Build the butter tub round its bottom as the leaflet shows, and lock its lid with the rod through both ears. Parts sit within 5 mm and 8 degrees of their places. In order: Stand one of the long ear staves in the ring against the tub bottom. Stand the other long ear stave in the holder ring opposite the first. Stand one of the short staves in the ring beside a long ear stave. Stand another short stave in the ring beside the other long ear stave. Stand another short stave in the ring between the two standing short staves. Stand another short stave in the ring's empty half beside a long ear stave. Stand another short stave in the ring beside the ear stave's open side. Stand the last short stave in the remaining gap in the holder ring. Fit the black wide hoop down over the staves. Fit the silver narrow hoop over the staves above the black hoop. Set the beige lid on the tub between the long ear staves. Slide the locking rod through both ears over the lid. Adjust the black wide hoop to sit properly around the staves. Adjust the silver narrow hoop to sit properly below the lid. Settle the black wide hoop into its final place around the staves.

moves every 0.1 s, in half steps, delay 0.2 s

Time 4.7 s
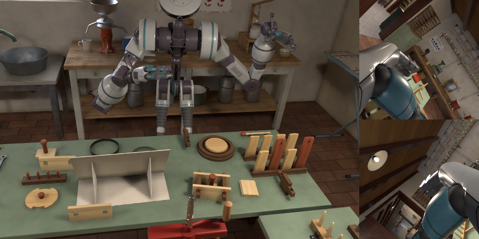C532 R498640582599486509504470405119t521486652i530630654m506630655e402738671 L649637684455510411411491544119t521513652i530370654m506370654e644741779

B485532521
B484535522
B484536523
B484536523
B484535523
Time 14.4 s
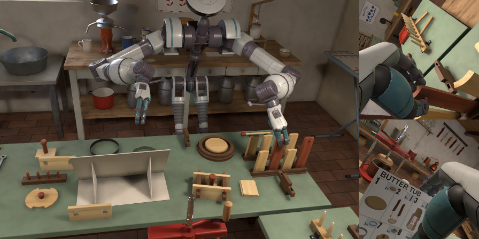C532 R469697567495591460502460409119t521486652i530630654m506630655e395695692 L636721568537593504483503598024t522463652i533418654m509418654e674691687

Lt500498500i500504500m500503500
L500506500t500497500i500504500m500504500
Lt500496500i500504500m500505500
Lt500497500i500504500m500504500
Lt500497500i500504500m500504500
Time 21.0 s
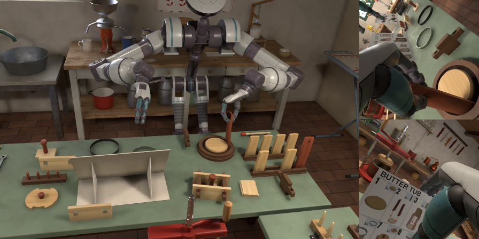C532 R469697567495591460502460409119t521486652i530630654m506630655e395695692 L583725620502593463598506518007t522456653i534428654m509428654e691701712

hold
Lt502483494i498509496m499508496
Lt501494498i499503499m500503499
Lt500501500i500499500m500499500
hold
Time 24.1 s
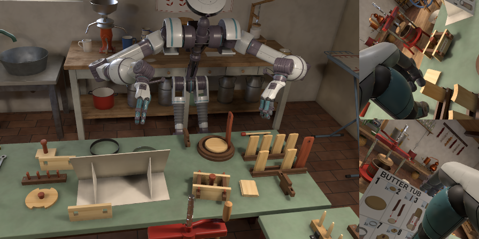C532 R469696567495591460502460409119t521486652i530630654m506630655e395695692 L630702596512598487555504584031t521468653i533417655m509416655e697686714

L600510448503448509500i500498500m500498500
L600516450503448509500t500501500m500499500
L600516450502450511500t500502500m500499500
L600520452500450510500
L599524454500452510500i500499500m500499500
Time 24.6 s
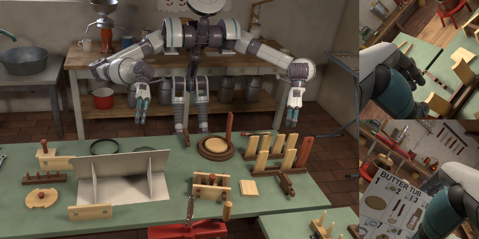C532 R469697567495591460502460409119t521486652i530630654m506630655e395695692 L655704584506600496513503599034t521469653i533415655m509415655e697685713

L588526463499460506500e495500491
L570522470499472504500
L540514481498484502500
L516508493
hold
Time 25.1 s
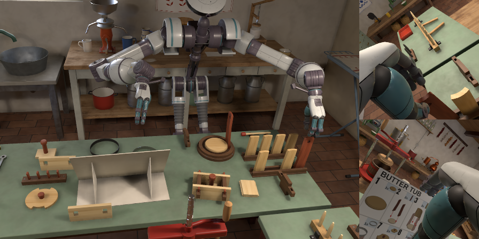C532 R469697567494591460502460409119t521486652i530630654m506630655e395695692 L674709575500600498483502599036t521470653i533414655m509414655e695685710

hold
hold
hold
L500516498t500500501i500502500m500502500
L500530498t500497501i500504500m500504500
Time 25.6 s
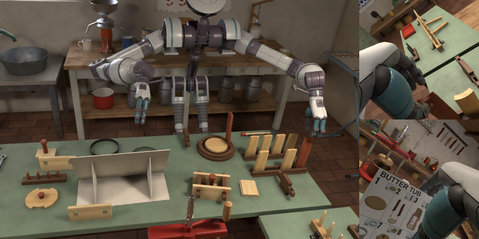C532 R469696567495591460502460409119t521486652i530630654m506630655e395695692 L674710575500600497483503598036t521470653i533414655m509414655e695686711

L500544500t501495499i500503499m500503499
L500546500t500498500i500501500m500501500
L500550500t500499500i500501500m500501500
L500548500t500495499i500503500m500503499
L500546500t500499500i500501500m500501500
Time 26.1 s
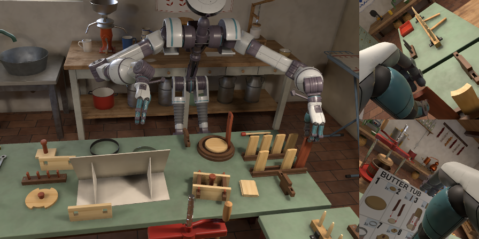C532 R469697567495591460502460409119t521486652i530630654m506630655e395695692 L674718575500600497483503598030t522467653i533417654m509417654e695689712

L500542500t500498500i500501500m500501500
L500526500t501493498i500503499m500503499
Lt500499500i500503500m500502500
Lt500497500i500504500m500504500
Lm500503501
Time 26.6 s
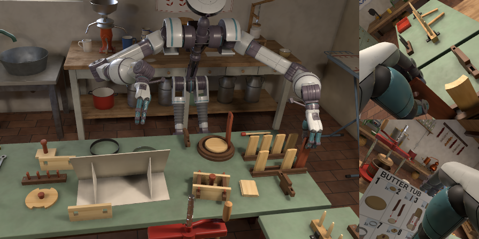C532 R469697567495591460502460409119t521486652i530630654m506630655e395695692 L674728575500600497483503598020t522461652i533421654m509421653e695693713

Li500504501m500504501
Lt500497500i500504500m500504500
Li500505500m500505500
Lt499497501i500506500m500505500
Lt499497500i500505500m500505500
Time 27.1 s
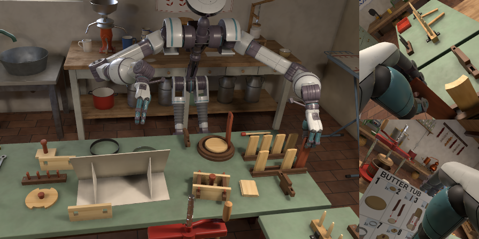C532 R469697567495591460502460409119t521486652i530630654m506630655e395695692 L674727575500600497483503598013t522459653i533426655m509426654e695693713

Lt499500500i500501500m500501500
Lt501491497i499504498m499504498
Lt502482494i498507497m499507496
Lt503476492i498510496m499510495
Lt503478492
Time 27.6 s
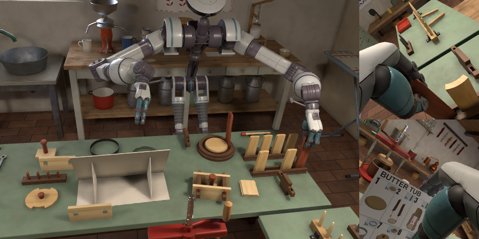C532 R469697567495591460502460409119t521486652i530630654m506630655e395695692 L674728575500600497483503598009t521458653i533429655m509429654e695693713

Lt502478492i499511496m499511495
hold
Li498512496
hold
hold
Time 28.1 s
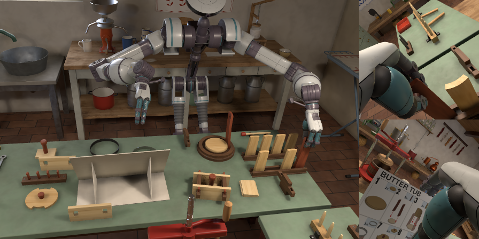C532 R469697567495591460502460409119t521486652i530630654m506630655e395695692 L674728575500600497483503598008t522457653i534429654m509429654e695693713

L500474500e503484496
L500446500e505472493
L499412506
L493402515
L490390525
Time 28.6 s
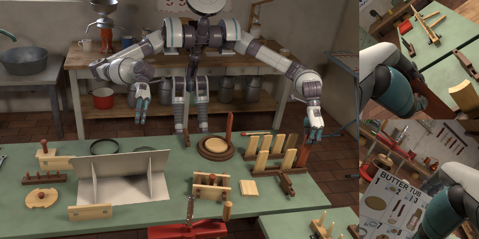C532 R469697567494591460502460408119t521486652i530630654m506630655e395695692 L674719575500600497483503598008t521457653i533429655m509429654e695689712

L484394534502498500500
L472400544502494500500
L457408549502488500500e511462506
L438420550500472500500
L422430549502456500500
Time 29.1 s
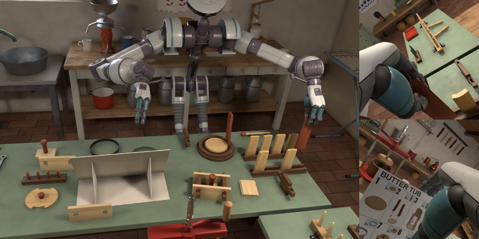C532 R469697567495591460502460409119t521486652i530630654m506630655e395695692 L669693584501600497479503598008t521457653i533429655m509429654e698680713

L408448541502444500500
L397460531502442500500
L389476521502442500500e444482415
L387486517504444499500e442460415
L401496511504450499500e448446426
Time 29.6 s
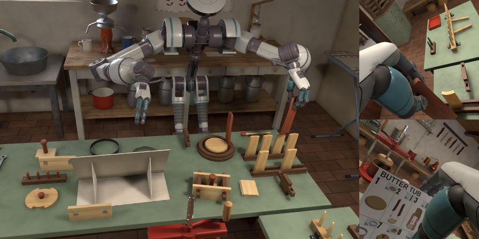C532 R469697567494591460502460409119t521486652i530630654m506630655e395695692 L649681594501600496443504582008t521457653i533429655m509429654e694677706

L416500506502458498500e459426442
L424504503502464500500e467400456
L424504503502464500500e464372461
L418508504502460500500e448362459
L412514503502456500500e427370451
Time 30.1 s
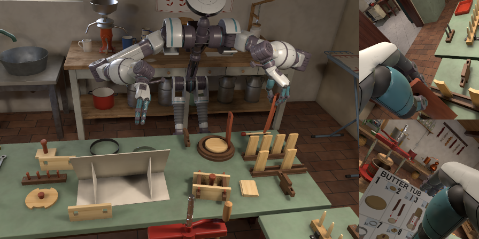C532 R469696567494591460502460409119t521486652i530630654m506630655e395695692 L625681596502600498414503551008t521457653i533429655m509429654e681655688

L400518501502450502500e406376445
L394524500502444502500e389394440
L390528503500442500500e376412440
L391534505500444500500e374438442
Re500494500 L391534507500450500500e372442451
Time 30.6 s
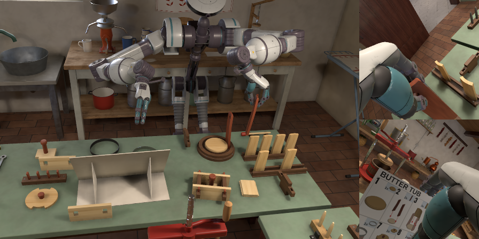C532 R469697567494591460502460408119t521486652i530630654m506630655e395695692 L604686597502600500401502514008t521457653i533429655m509429654e664631677

L395546510502460500500e375452460
L396548514502476500500e381448473
L400548517e398462480
L404552526e423496478
L409558533e439522475
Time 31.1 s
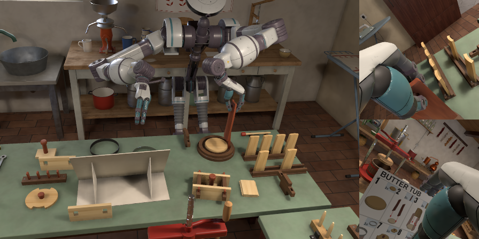C532 R469697567494591460502460408119t521486652i530630654m506630655e395695692 L577697599503600501402504480008t521457653i533429655m509429654e633616666

L416564540e447530477
L423566543
L439560546
L454544541500500502500
L477526526
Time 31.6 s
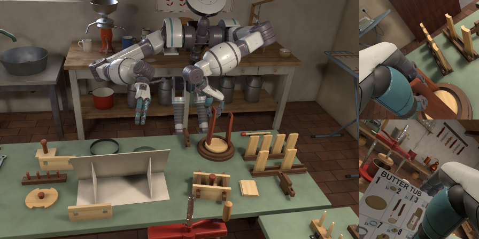C532 R469697567494591460502460408119t521486652i530630654m506630655e395695692 L556712608504600501402504480008t521457653i533429655m509429654e616620660

hold
hold
hold
hold
L502502498
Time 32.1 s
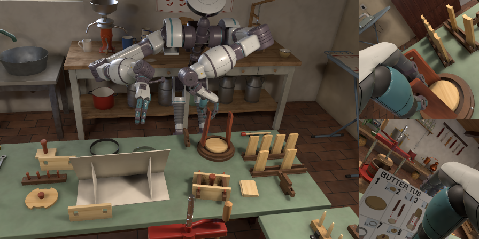C532 R469696567495591460502460409119t521486652i530630654m506630655e395695692 L552717613503600500402503480008t521457653i533429655m509429654e613623659

L504504499500500498500
L506508499501500496500
L506510499501500494500
L507510497
L504510499501500496500
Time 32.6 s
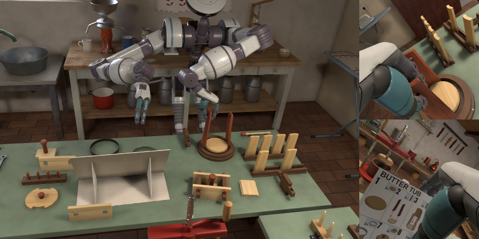C532 R469697567495591460502460409119t521486652i530630654m506630655e395695692 L553718613505600501402505480008t521457653i533429655m509429654e613624658

L502510500
L502512500
L500512500
L500512500
L500512500
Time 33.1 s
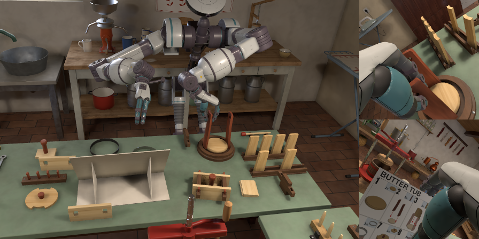C532 R469697567495591460502460409119t521486652i530630654m506630655e395695692 L554721612507600501402507480008t521457653i533429655m509429654e612626658

L500510500
L500512500
L500512500e494500499
L500512500
L500510500
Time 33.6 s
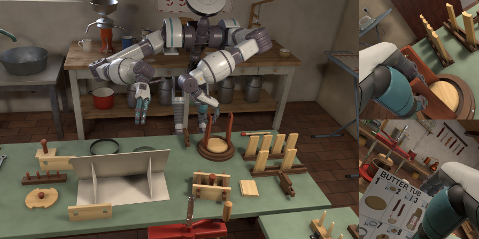C532 R469697567495591460502460409119t521486652i530630654m506630655e395695692 L554724612507600501402507480008t521457653i533429655m509429654e612627657

L500500500
hold
hold
hold
hold
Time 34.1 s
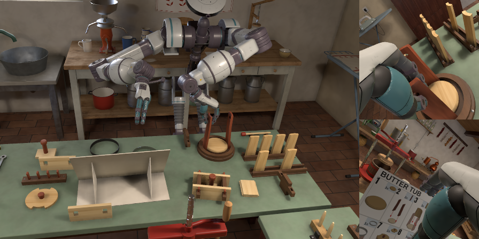C532 R469697567495591460502460409119t521486652i530630654m506630655e395695692 L554725612507600501402507480007t521457652i533429655m509429654e611627657

hold
Lt502489497i499506498m500505498
Lt500499500i500501500m500501500
Lt500501500i500499500m500499500
hold
Lt500500499i500499500m500499500
Lt500501500i500499500m500499500
Lt500504500i500494500m500494500
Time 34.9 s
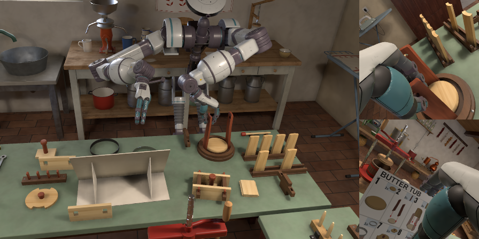C532 R469697567495591460502460409119t521486652i530630654m506630655e395695692 L554725612507600501402507480011t521459653i533428655m509427655e611627657

Lt500508500i500489499m500491499
Li500492500m500493500
Lt500503500i500496500
hold
Li500501500
L500486500
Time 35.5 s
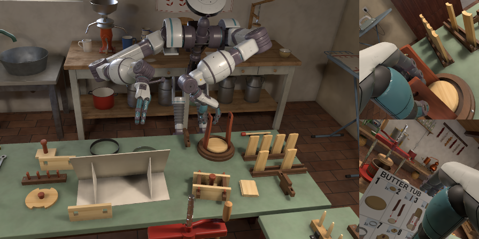C532 R469697567495591460502460409119t521486652i530630654m506630655e395695692 L554725612507600501402507480028t521467653i533418655m509419654e611627657

L500462500
Re500498500 L500438500e491440519
L500430502e486430522
L511434494500512500500e502438523
L534452480500532502500
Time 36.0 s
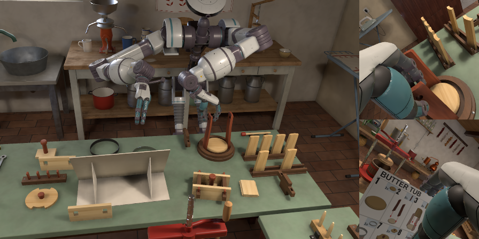C532 R469697567495591460502460409119t521486652i530630654m506630655e395695692 L554718612506600501402507480027t521466653i533419655m509419655e611622659

L561468462499548504500i500499500m500499500
L577484457499556504500
L583496458499560504500t500501501e594482533
L582506461499562504500i500499500m500499500e595488535
L581516467499562504500i500499500m500499500e603498538
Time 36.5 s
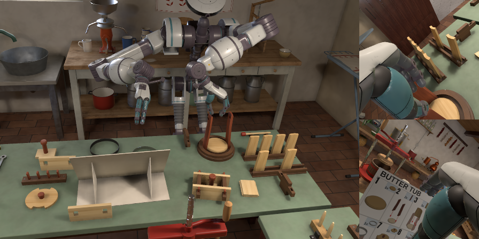C532 R469697567495591460502460409119t521486652i530630654m506630655e394694692 L563707606505600500400505509027t521466653i533418655m509418655e621611665

L580522469499560504500t500501500m500499500e606502543
L584530474501560504500i500498500m500498500
L585536480501562504500
L586540486501562504500t500502500i500498500m500498500e614526556
L585542492501560504500e613536560
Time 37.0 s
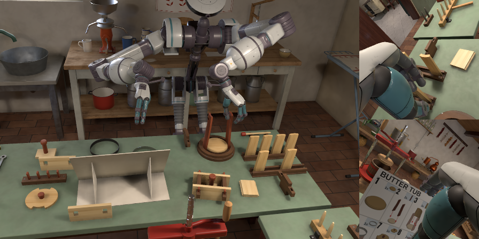C532 R469696567495591460502460409119t521486652i530630654m506630655e394695692 L585712597501600500421500562031t521467653i533416655m509416655e652612677

L584540496502560502500i500499500m500499500e615550565
L583544502502562502500e621572572
L579540504502556502500t501501500i500499500m500499500e611578572
L568534508501548504500e588560566
L547522508501534504500
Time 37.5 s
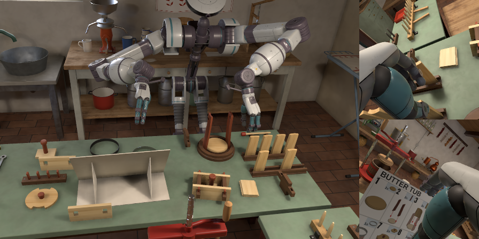C532 R469697567495591460502460409119t521486652i530630654m506630655e394695692 L603721596500600503459497591034t521469653i533415655m509415655e674621689

L522506504t500501500
L504508503500504500500
hold
hold
L504514503t500498500i500502500m500502500
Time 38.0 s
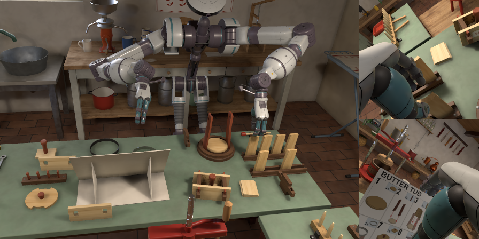C532 R469697567495591460502460409119t521486652i530630654m506630655e394694692 L613726598500600504483496598036t521470653i533414655m509414655e686629698

L505528505t500495499i500503499m500502499
L503540505500498500500t500498500i500502500m500502500
L502542502
L500540500t500495499i500503500m500503499e496516489
L500536500t500499500i500501500m500501500
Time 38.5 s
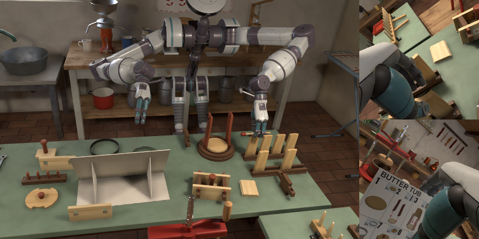C532 R469696567495591460502460409119t521486652i530630654m506630655e395694692 L614732598499600504482496598031t521467653i533416654m509416654e686633697

L500522502t500496500i500504500m500504500
Lt500498501i500505500m500504501
Lt500496500m500505500
L500502500t500496500i500505500m500505500
Lt500495500i500505500m500506500
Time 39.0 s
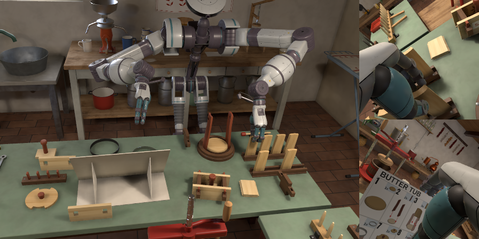C532 R469696567495591460502460409119t521486652i530630654m506630655e394695692 L614737598500600504482496598023t522464653i533421655m509420655e686635696

Li500505500m500505500
Lt500496500i500505500m500505500
Lt500495500i500505500m500506500
Lt499500500i500501500m500502500
Lt500491497i499504498m499503498
